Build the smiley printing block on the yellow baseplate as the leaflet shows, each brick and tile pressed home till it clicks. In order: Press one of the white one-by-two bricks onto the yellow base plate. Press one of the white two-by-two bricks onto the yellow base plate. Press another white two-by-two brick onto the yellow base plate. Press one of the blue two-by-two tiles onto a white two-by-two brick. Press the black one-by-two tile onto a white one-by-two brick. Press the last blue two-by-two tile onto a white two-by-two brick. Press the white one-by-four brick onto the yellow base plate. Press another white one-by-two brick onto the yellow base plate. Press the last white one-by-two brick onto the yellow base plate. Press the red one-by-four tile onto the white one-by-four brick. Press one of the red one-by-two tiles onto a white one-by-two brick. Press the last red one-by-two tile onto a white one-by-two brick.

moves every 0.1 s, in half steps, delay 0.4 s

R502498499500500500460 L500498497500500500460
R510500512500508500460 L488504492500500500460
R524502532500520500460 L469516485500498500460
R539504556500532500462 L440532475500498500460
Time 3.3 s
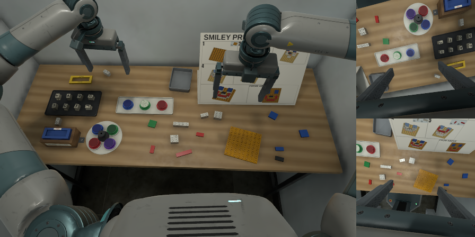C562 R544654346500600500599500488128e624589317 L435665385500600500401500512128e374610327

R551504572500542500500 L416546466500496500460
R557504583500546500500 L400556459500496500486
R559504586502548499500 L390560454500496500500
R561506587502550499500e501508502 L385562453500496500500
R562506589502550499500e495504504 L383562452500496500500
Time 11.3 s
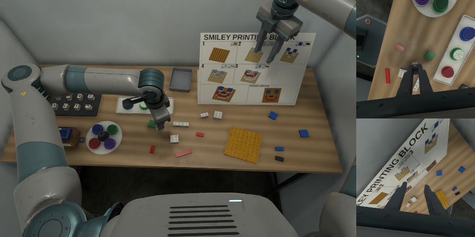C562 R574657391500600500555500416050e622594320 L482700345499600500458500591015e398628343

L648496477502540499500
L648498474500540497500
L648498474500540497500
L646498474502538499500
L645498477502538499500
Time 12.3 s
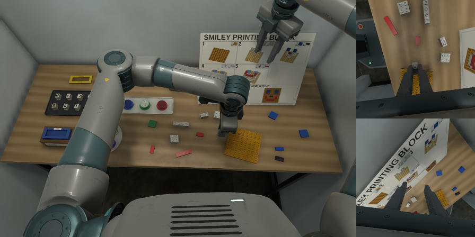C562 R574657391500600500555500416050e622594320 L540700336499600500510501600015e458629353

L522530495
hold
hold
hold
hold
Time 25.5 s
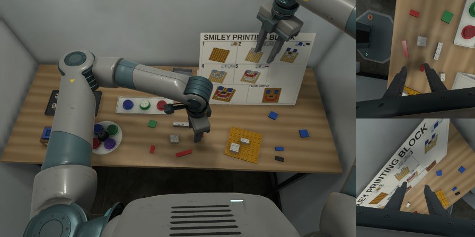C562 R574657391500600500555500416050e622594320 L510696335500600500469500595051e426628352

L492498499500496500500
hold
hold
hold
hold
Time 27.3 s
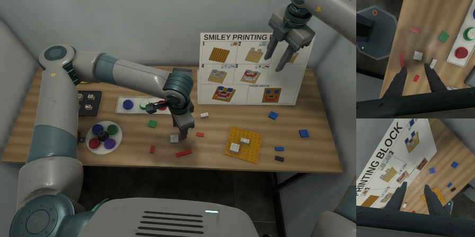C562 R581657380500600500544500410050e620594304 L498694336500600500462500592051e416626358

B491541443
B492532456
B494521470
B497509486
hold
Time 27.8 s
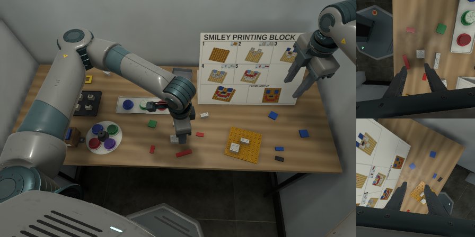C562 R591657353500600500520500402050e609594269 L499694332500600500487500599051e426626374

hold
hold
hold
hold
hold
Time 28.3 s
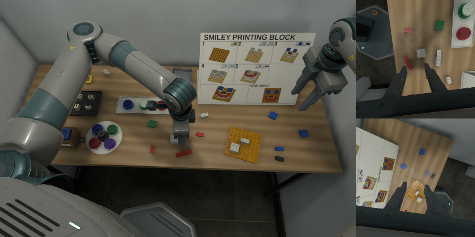C562 R593657343500600500511500401050e603594258 L500694331500600500496500600051e431626380

hold
hold
L490518506
L479538515
L467558523
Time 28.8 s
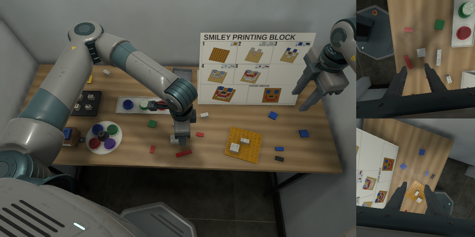C562 R593657343500600500511500401050e603594258 L500694331500600500496500600051e431626380

L462568529
L464564528
L470556523
L480534514
hold
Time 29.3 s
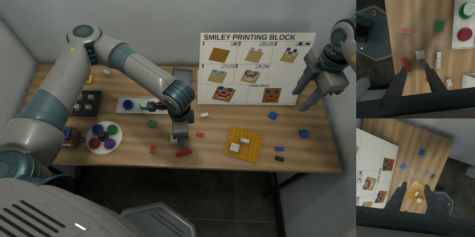C562 R593657343500600500511500401050e603594258 L498699333500600500496500600051e427629380

hold
hold
L499500498
hold
L499502498
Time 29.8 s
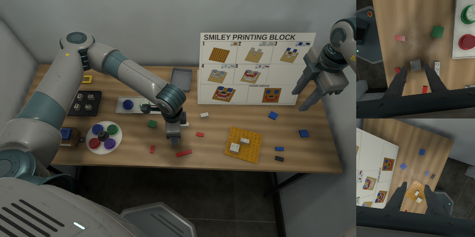C562 R593657343500600500511500401050e603594258 L493709337500600500496500600051e419635380

L499514498
L499526498
L499534498
L499534498
L499526498
L497518500
hold
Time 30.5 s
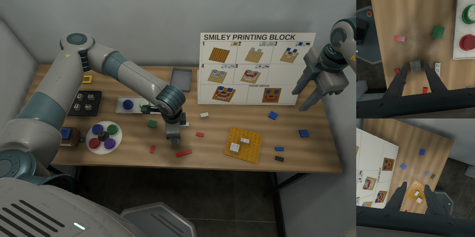C562 R593657343500600500511500401050e603594258 L492711337500600500496500600051e419636380

hold
hold
L499498498500502500460
L499498498500502500460
L500498497500500500460
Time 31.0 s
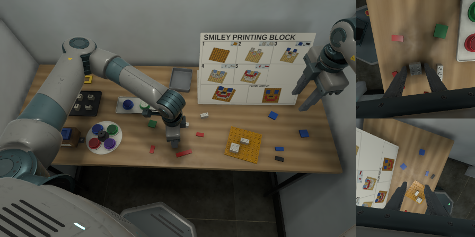C562 R593657343500600500511500401050e603594258 L492716337500600500496500600051e419639379

L499498498500500500490
L499498498500500500490
L499498498500500500490
hold
hold
hold
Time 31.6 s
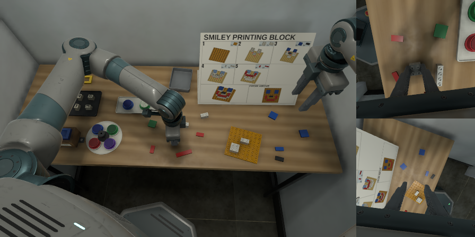C562 R593657343500600500511500401050e603594258 L492716337500600500497500600031e419639379

hold
L499472498
L503444497
L526418494502506499500
L555412485500512500500e567442501
L593428477500516500500
L619454470500518500500
L635476467500518500500
L641490465500518500500
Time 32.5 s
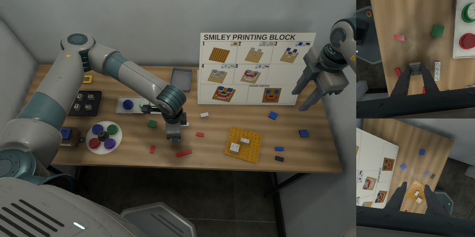C562 R593657343500600500511500401050e603594258 L494708337501600500498500600031e420636380

L643494465502518499500
L643498465502520499500
L643498465500520497500
L643498465500520497500
L643498465500518497500e621496429
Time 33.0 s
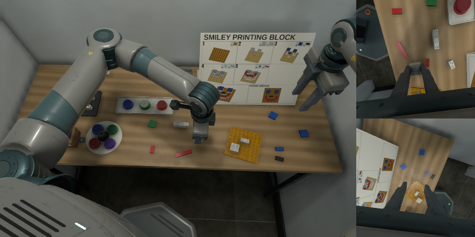C562 R593657343500600500511500401050e603594258 L518701332499600499510501599031e443629376

L639500466500518497500e620496422
L629508470502516496500e607500423
L613516473502516496500
L584528482502512496500
L552536490502510499500
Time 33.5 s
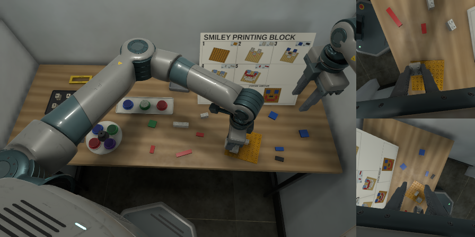C562 R593657343500600500511500401050e603594258 L546701325499600499523501597031e469630365

L524530498
L507520499
L502506499500500497500
hold
hold
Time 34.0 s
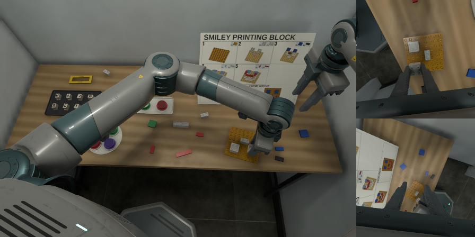C562 R593657343500600500511500401050e603594258 L565705321499600500532501595031e486631352

hold
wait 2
L496498501
hold
L496496501
hold
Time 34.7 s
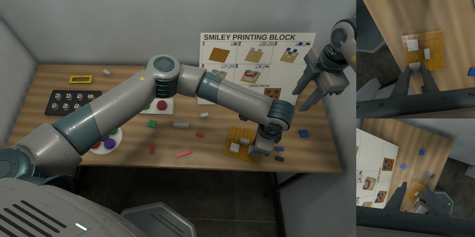C562 R593657343500600500511500401050e603594258 L566707321500600500532500595031e486632351

hold
L497512500
L496526501
L496534501
L497532500
L497524500
L497516500
L497512500
L497512500
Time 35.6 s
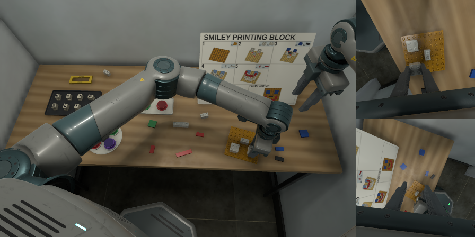C562 R593657343500600500511500401050e603594258 L566710321500600500532500595031e486634351

L497514500
L499516498
L497516497
hold
hold
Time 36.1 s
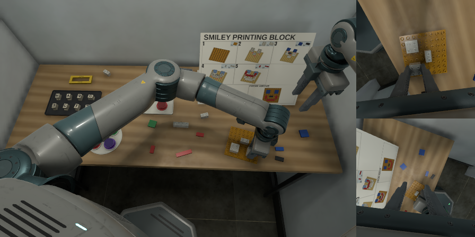C562 R593657343500600500511500401050e603594258 L566714321500600500532500595031e486637350

hold
R512518498 L496504498
R526540499 L496498498500500500510
R546568498500502500500 L496496498500500500507
R558588498 L497492500
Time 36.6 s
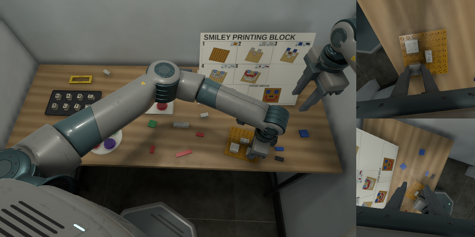C562 R593657343500600500511500401050e603594258 L566715321500600500532500595031e486637350

R567600496500504500500 L497468500
R570608493 L493446501e499466508
R574610495502504499500 L469432513500496500500
R574612495 L438432529500492500500
R573612496502504499500 L407450545500490500500
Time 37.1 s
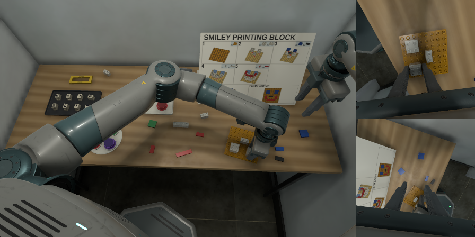C562 R601668343499600500510500401050e605599257 L566715321500600500532500595038e486637350

R568610497 L386470554500488500497
R557604496 L374486559498488501500e390492577
R547596497500502497500 L371494561498488501500
R531580497 L371498561498488501500
R519562497 L370500560498488501500
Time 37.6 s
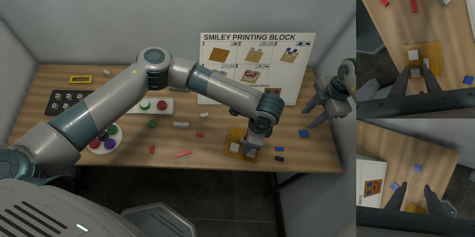C562 R615690342499600500508500400050e607612257 L557703326501600500529499596038e480631357

R509538498 L370500560498488501500
R503520497 L370500560498488501500
L372500559501486502500
L374502559501486502500e375494532
L386510554501488502500
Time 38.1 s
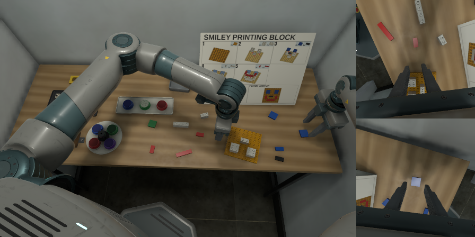C562 R624707342499600500506500400050e605623260 L533703338501600500521500598035e457630371

L401518547498490501500
L426530533498492501500
L450534521
L472528510
L488516505501498502500
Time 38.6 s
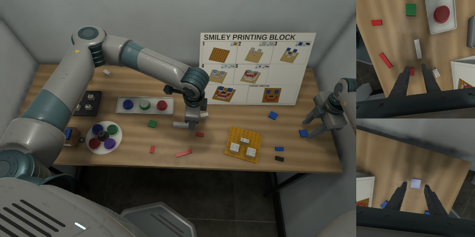C562 R624709342500600500507500400050e605624260 L509704349501600500512499599035e431629379

hold
L499500498
hold
hold
hold
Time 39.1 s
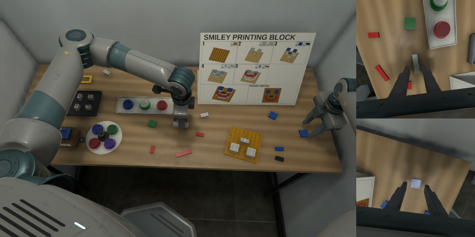C562 R624709342500600500507500400050e605624260 L501709353500600500509500600035e420632380

hold
R497496500
L500498497
hold
R496498498
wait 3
R499516498
R499534496
R499546496
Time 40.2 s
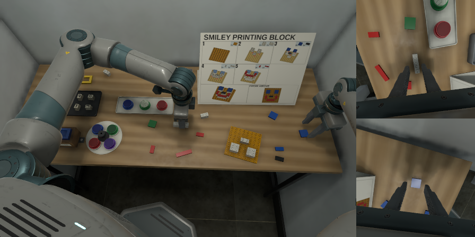C562 R624709342500600500507500400050e605624260 L501709353500600500509500600035e421632380

R499544496
R499532498
R499520498
hold
hold
hold
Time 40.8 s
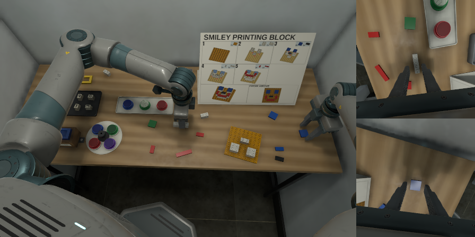C562 R624715342500600500507500400050e604628260 L501709353500600500509500600035e421632380

R499498498500500500460
R499498498500500500460
R497498497500500500467
hold
hold
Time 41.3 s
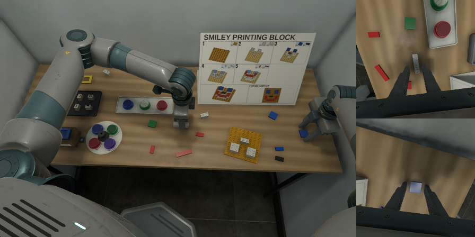C562 R624718342500600500507500400050e604629261 L501709353500600500509500600035e421632380

R499498498
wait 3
R496472498500502500500
R492446496500506500500
R473418489500510500500e513446481
R445410478500516500500e520438468
R412426467500520500500
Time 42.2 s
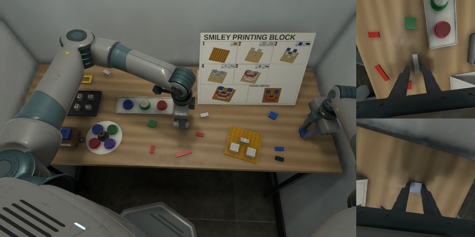C562 R624718342500600500507500400031e604629261 L501709353500600500509500600035e421632380

R387452459500522500500
R372476454498522501500
R365488452500522503500
R362496451500522503500
R361498450500524503500
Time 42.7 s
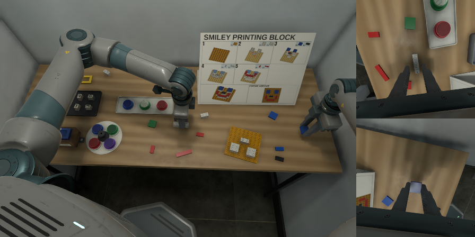C562 R618705340501600501499501400031e607620256 L501709353500600500509500600035e421632380

R362500451498524501500e500494500 Le501502502
R365502452498522501500e496496508
R376508455498520501500e495500512
R391516461498518501500e491508521
R420528471500516503500e493518519
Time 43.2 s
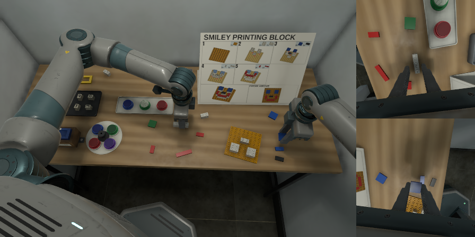C562 R592702331501600501484501401031e611617249 L501709353500600500509500600035e421632380

R448536481
R473530489
L499500498
R495506497500502500500
hold
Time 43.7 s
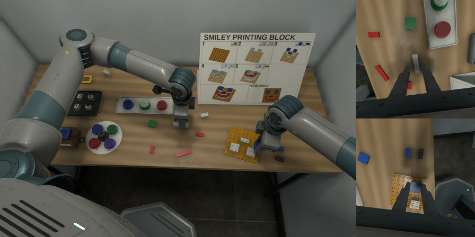C562 R569705323501600500470501404031e610616251 L501709353500600500509500600035e421632380

hold
hold
hold
hold
R502502499
